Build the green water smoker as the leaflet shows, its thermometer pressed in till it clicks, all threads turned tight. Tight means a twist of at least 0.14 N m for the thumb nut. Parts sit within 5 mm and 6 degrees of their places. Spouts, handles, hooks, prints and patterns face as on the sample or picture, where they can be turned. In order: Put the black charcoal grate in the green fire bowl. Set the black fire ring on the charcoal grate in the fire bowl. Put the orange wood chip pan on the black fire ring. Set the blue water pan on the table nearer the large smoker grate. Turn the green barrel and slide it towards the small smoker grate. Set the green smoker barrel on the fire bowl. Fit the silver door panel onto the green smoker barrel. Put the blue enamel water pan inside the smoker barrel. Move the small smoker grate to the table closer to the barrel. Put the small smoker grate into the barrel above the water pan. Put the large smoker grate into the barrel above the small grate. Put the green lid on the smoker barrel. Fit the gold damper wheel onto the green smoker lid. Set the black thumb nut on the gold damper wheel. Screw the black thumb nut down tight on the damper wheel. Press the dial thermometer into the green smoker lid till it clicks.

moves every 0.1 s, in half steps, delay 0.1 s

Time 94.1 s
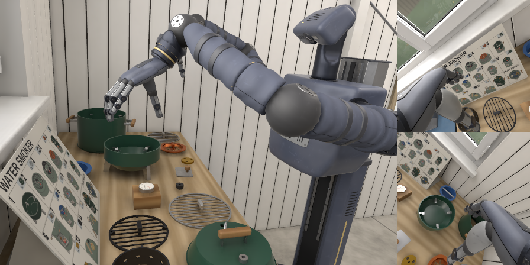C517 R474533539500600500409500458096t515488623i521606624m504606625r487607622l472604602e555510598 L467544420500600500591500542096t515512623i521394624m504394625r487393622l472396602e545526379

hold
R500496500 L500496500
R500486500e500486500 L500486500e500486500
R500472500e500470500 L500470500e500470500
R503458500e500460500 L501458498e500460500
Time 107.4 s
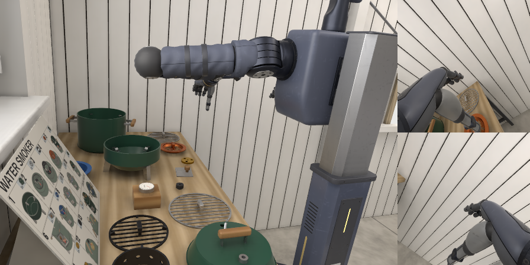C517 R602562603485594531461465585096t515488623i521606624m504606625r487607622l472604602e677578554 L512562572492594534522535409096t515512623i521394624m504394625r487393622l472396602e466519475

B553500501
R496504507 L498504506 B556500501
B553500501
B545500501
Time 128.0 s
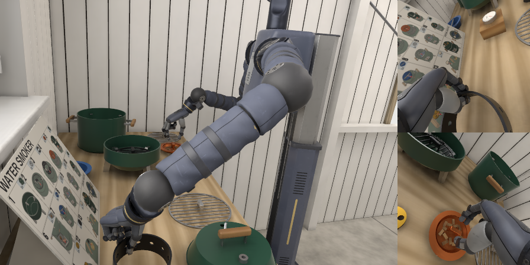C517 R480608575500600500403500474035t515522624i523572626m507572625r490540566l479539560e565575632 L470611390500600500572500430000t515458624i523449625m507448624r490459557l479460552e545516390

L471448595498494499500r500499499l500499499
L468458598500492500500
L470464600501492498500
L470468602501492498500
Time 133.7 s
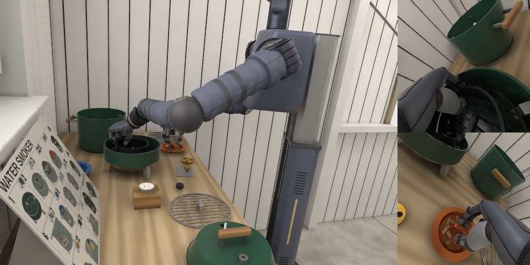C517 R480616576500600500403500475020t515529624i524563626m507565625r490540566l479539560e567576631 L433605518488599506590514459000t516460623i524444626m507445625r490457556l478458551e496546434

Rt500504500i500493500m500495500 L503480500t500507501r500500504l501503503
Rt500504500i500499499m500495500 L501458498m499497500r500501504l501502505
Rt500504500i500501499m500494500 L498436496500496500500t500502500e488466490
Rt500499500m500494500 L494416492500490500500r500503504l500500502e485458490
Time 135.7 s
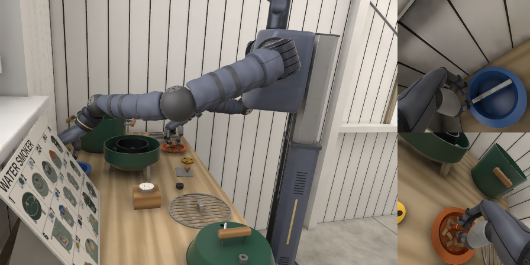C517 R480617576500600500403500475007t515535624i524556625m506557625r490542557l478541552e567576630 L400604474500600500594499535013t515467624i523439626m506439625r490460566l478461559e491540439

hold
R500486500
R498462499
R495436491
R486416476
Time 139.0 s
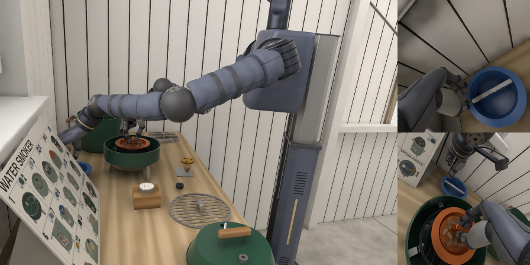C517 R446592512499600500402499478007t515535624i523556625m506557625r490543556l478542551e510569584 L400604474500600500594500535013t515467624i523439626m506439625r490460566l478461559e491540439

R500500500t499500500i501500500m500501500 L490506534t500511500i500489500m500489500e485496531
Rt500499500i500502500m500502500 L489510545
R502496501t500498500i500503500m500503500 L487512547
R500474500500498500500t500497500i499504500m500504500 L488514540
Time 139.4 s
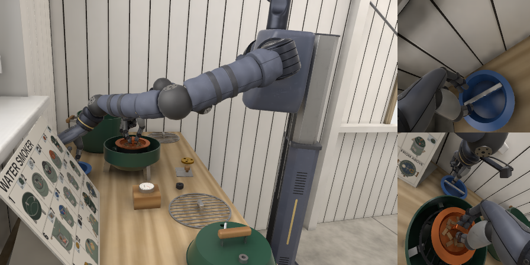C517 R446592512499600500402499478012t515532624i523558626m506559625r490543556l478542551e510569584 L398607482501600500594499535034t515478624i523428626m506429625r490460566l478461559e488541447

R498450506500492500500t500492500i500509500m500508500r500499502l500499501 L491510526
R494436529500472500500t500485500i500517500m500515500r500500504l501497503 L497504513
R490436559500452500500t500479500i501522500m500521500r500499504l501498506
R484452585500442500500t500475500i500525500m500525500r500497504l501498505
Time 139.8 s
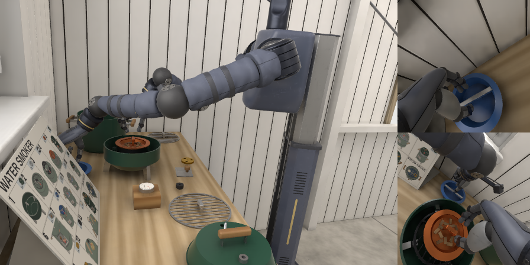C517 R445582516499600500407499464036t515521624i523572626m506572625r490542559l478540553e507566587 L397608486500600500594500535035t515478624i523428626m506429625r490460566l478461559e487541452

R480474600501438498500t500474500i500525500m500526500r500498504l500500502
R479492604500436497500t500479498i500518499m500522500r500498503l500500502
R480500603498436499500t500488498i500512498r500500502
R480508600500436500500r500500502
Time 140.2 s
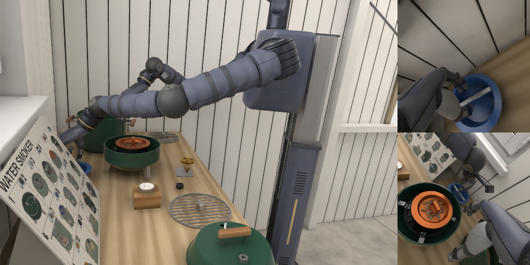C517 R440577538500600500433500426096t515491624i524601625m506603626r490539563l478539557e506560607 L397608486500600500594500535035t515478624i523428626m506429625r490460566l478461559e487541452

R480512597500434500500l501500502 L500500500
R481520596498434499500r500500502
R482524591500436500500
R484530580500442500500
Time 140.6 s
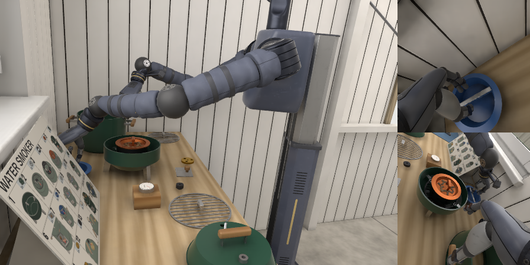C517 R436580559500600499475500403096t515488623i524606624m506606625r490540566l479539559e506553618 L397608486500600500594500535035t515478624i523428626m506429625r490460566l478461559e487541452

R487532567500448500500
R491532549500460500500
R493528533502474501500
R497516516502486501500
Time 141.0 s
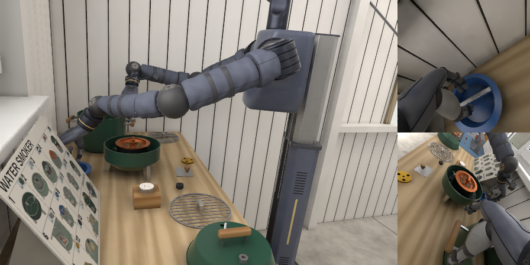C517 R433587572500600499509499400096t515488623i524606624m506606625r490540566l479539560e502548617 L397608486500600500594500535035t515478624i523428626m506429625r490460566l478461559e487541452

hold
hold
L498520499t500496500i500505500m500504500
L498538499t500495500i500506500m500505500
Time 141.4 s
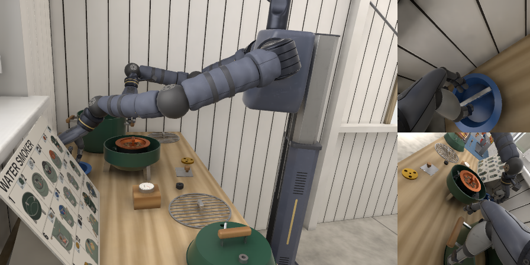C517 R433588573500600499513499401096t515488623i524606624m506606625r490540566l479539560e501547616 L397608486500600500594500535034t515478624i523428626m506429625r490460566l478461559e487541452

L501542498i500506500m500505500
L501534498t500496500i500506500m500505500
L500520500i500506500m500505500
L500506500500500500500t499497500i500506500m500505500
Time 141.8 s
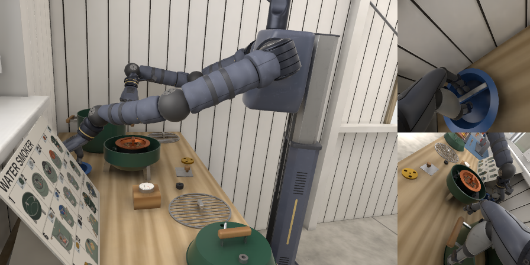C517 R432588573500600500513500401096t515488623i524606624m506606625r490540566l479539560e501547616 L397617486501600500594499535021t516472624i523437626m506436625r490460566l478461559e487545455

Lt499496500i500506500m500505500
Lt500496500i500506500m500505500
Lt500496500i500501499m500505500
Lt500496500m500505500
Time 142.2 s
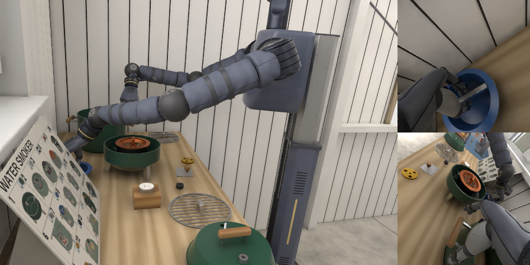C517 R433588573500600500513500401096t515488623i524606624m506606625r490540566l479539560e501547616 L397617486501600500594499535011t515468624i524443626m506442626r490460566l478461559e487545456

Lt500499499i500503499m500501499
Lt501492498i499507499m500504498r500500499l501500499
Lt502485495i498510498m499507496r500500497l501500497
Lt502480493i498511496m499509495
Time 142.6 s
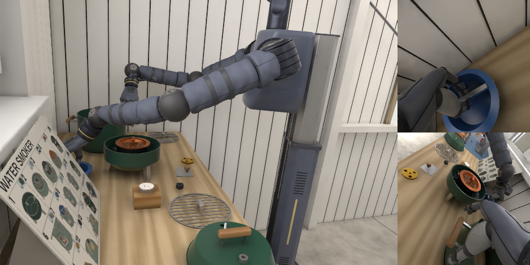C517 R433588573500600500513500401096t515488623i524606624m506606625r490540566l479539560e501547616 L397617486501600500594499535008t515467624i523445626m506444625r490460565l479461558e487545456

Lr500500497l501500497
Lt502480493i498511496m500509496r500500497
L500494500r500500497l500500498
L501476498r500500497l500500498
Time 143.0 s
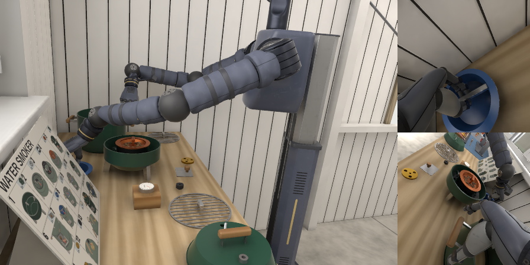C517 R433588573500600500513500401096t515488623i524606624m506606625r490540566l479539560e501547616 L397617486501600500594499535007t515467624i524446626m506444625r491460561l479461555e487545456

L503450500
L514424496r500499497l500499498e497468453
L528408492
L544410484
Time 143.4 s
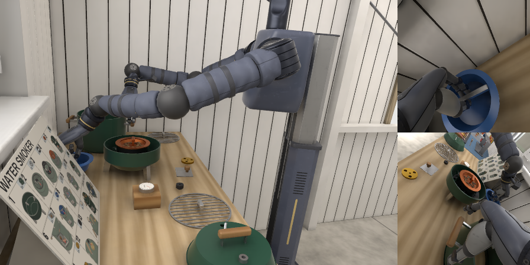C517 R432588573500600499513499401096t515488623i524606624m506606625r490540566l479539560e501547616 L399605485500600500594500535007t515467624i524446626m507444625r491460558l479460553e487541450

L561420480t503480493r499499499l500499499
L574432473
L582442466e536478418
L588458459r500499499l500499499e543480419
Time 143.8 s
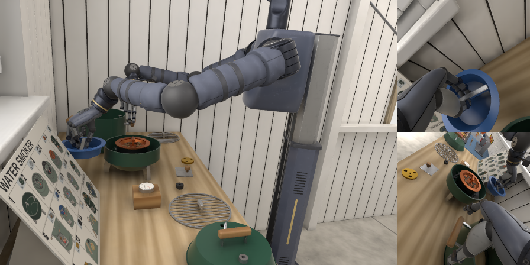C517 R432588573500600499513499401096t515488623i524606624m506606625r490540566l479539560e501547616 L412589481500600500594500535007t515467624i524446626m507444625r490459557l478459551e492536433

L591470453e549480421
L590482447
L590492444
L587502442
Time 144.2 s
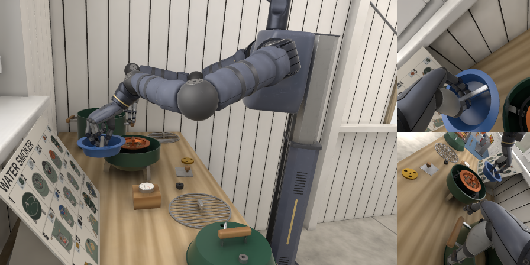C517 R433588573500600499513499401096t515488623i524606624m506606625r490540566l479539560e501547616 L432583470500600500594500535007t515467624i524446626m507444625r490458556l478458551e503532416

L585510438
L580518434
L574524432
L568530429
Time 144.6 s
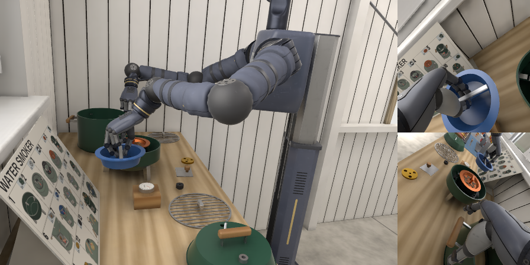C517 R433588573500600499513499401096t515488623i524606624m506606625r490540566l479539560e501547616 L452586455500600500594500535007t515466624i524446626m507444625r490458556l478458551e524527399

L565536427500502500500
L559542425
L554546425
L547552424
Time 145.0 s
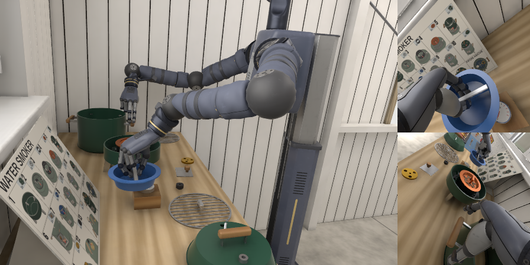C517 R433588573500600499513499401096t515488623i524606624m506606625r490540566l479539560e501547616 L464594441500600500594500534007t515466624i524446626m507444625r490458556l478458551e538522393

L539554424
L533552429
L525546438t504480493i497512495r500499499
L517536454
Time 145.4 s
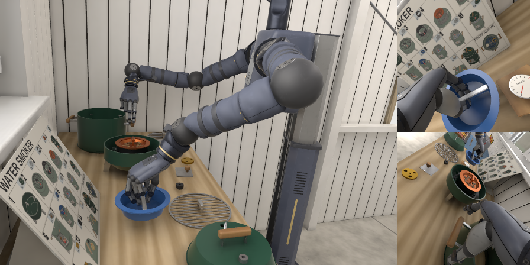C517 R433588573500600500513500401096t515488623i524606624m506606625r490540566l479539560e501547617 L472606425500600500594500534007t515466624i524446626m507444625r490458556l478458551e548515390

L511526470
L507514485
hold
hold
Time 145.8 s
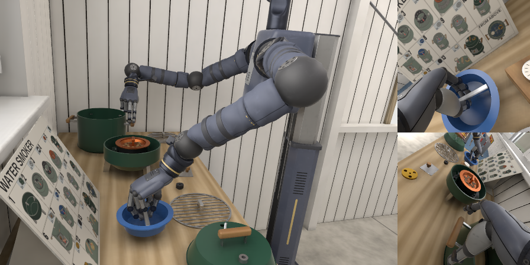C517 R433588573500600500513500401096t515488623i524606624m506606625r490540566l479539560e501547617 L474611419500600500594500534007t515467624i524446626m507444625r490457555l478458550e550514390

hold
hold
hold
L499496502
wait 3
L501512498500498503500m499508497
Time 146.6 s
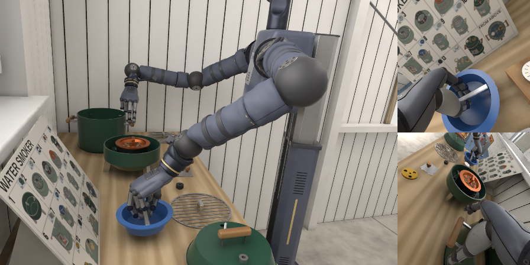C517 R433588573500600500513500401096t515488623i524606624m506606625r490540566l479539560e501547617 L474611420500600500594500534007t515467624i524446626m507444625r490457555l478458550e550514390

L501526498502498504500
L503530500502498504500
L503524500
L502514501
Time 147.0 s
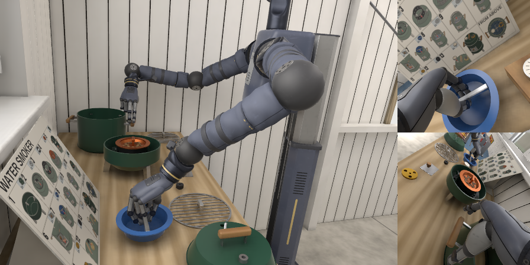C517 R433588573500600500513500401096t515488623i524606624m506606625r490540566l479539560e501547617 L474615419498600501593502535007t515467624i524446626m506444626r490457555l478458550e549516390

hold
hold
hold
hold
R500512500t500510502i500495502m500496500 Lt502490497i499506498m500504498
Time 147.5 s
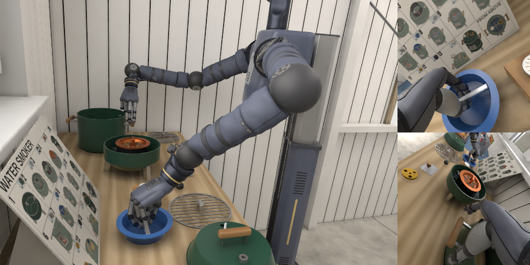C517 R433588573500600500513500401096t515488623i524606624m506606625r490540566l479539560e501547617 L474617420497600501593502536007t515467624i524446626m506444626r490457555l478458550e548517390

R498524499 Lt499500500i500501500m500501500
R498526499t500508501i500495501m500495500 L498498499t500501500i500498500m500498500
R500520500t500504500i500496500m500495500 L498494499t500502500i500497500m500497500
R500512500t500503500i500497500m500495500 L500478500t500503500i500496500m500496500
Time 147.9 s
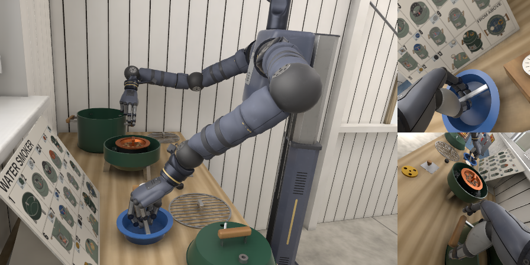C517 R432593573500600500513500401087t515498625i523600626m506601625r490540566l479539560e501549615 L474617419497600501593502536011t515469625i524444626m506443626r490457555l478458550e548517390

Rt500504500i500497500m500495500 L500458497t500507500i500490500m500491500r500501502l500501501
Rt500504500i500496500m500495500 L493442484t500510500i500486500m500487500r500502506l501502505
Rt500504500m500495500 L484428472t500506500r500501504l500501504
Rt500499500i500497500m500495500 L484422472r500501503l501502504
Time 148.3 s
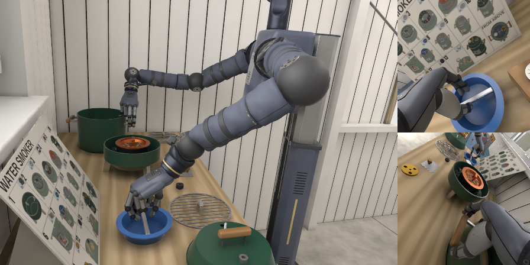C517 R432593573499600499513499401079t515501624i523595626m506594625r490540566l479539560e501549615 L473607417497600501593502536031t515477625i524432626m506431626r490459560l479460554e553510389

Rt500501500i500502500m501500500 L490424481r500501505l500501504
Rt501517501i500494501m500493500r500501499l500500499 L505452509l501501504
Rt502535497i499485501m500485498r500500497l500500497 L516482534i500500499m500500499r500499503l500500503
Rt503546492i499478500m499478497r500500497 L513510531r500500502
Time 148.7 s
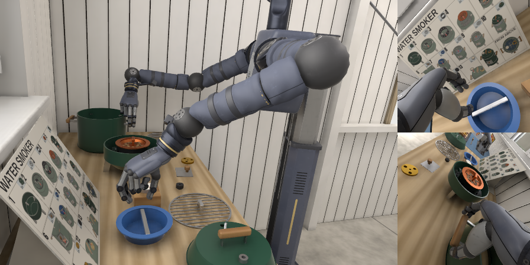C517 R432593573499600499513499401077t515502625i523594626m506593625r490540566l479539559e501549615 L472594415497600501593502536035t515478625i524428626m506428626r490460564l479461558e557505389

Rr500500497l501501497 L506524515
Ri499478499m500478496r500500497 L501520506
Rl501501498 L499508502
Rt502545491m502480497r500500497l500500498
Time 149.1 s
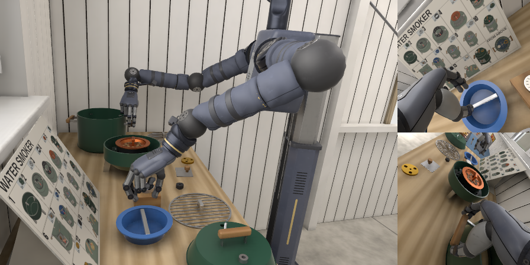C517 R432593573499600500514500401073t516504625i524593626m504590625r490540563l479540556e501549615 L474597419497600501593502536035t515478625i524428625m506428625r490460566l478461559e555506389

Ri498477500m503490499l500500498
R503502503
R519504508500502497500m502489498r501501497l500501498 L500500500
R535502514501506496500
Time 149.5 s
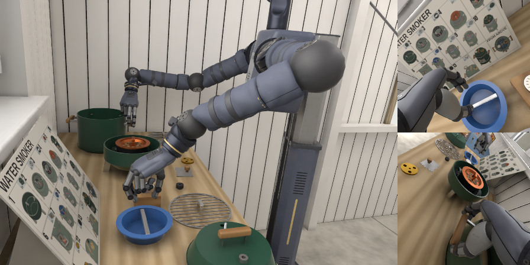C517 R432593573498600500513500401070t516505625i524594626m504585625r489540561l478540554e502549616 L474597419497600501593502536035t515478625i524428625m506428625r490460566l478461559e555507389

R550502518501506496500
R556502520500506497500i498475500m503485498r500501498l500501498
R556502520500508497500t509541492r500501498
R553502518501510496500
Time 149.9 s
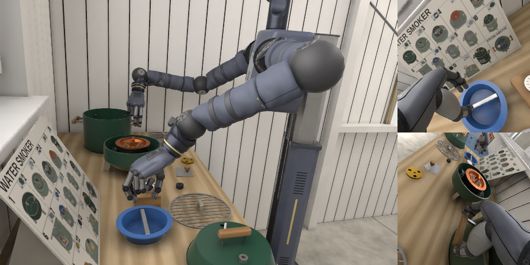C517 R440593576499600499509499400069t509507624i525595626m504587625r490542558l478542552e509554624 L474597419497600501593502536035t515478625i524428625m506428625r490460566l478461559e556507389

R552502512501512496500t511541492i496474499r500501499
R550502505500516497500
R544504490501524498500t513542492r500501499
R536502475501530496500e536510519
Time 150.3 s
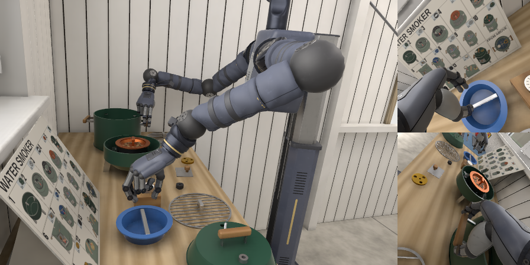C517 R452593578498600499497499400069t508507624i525594626m505587625r490543556l478542551e522558633 L474597419497600501593502536035t515478625i524428625m506428625r490460566l478461559e555507389

R526502462501530496500t514542492
R514502455500530497500
R504502449500530497500
R494502448498532496500
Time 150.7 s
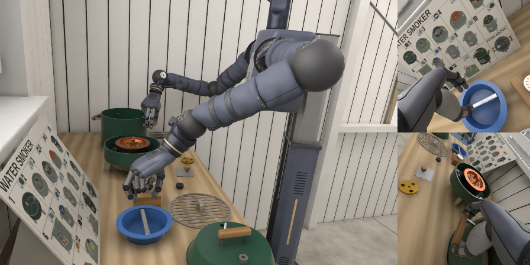C517 R456593572498600500478499402069t513506625i525594626m505586625r490543555l478542550e526560634 L474597419497600501593502536035t515478625i524428625m506428625r490460566l478461559e555506389

R485502446498532496500
R479504447500532497500
R475504448500532497500i495474499m502486498
R471502450498532496500
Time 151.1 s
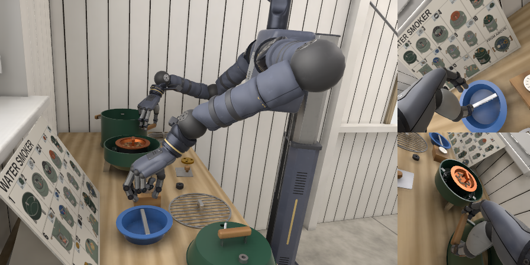C517 R453593561498600500456499410069t515506625i524594626m505586625r490543555l478542550e524563629 L474597419497600501593502536035t515478625i524428625m506428625r490460566l478461559e555506389

R467504452498530496500
R464504455498530496500
R462504458498532496500
R461504463498532499500
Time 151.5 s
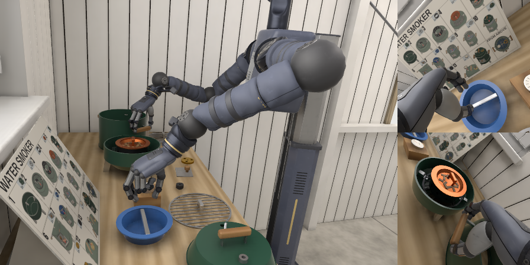C517 R447593551499600500437499422069t517506625i522594626m505585625r490543555l478542550e519566620 L474597419497600501593502536035t515478625i524428625m506428625r490460566l478461559e555506389

R463504469498528499500t504543491m502487498
R468504476498522496500
R479504488498512496500
hold
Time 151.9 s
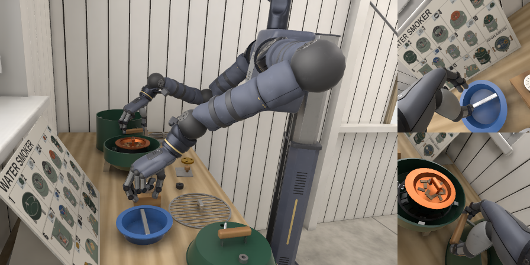C517 R440593544499600501423499437069t517506625i522594626m505585625r490543555l478542550e515567611 L474597419497600501593502536035t515478625i524428625m506428625r490460566l478461559e555506389

hold
R499504502t502542492i499474500
Rt501533496i499480501m501490499 L498500506t500504500i500496500m500496500
Rt500511500i499493501m501497500r500500501 L490498525t500512500i500487500m500487500
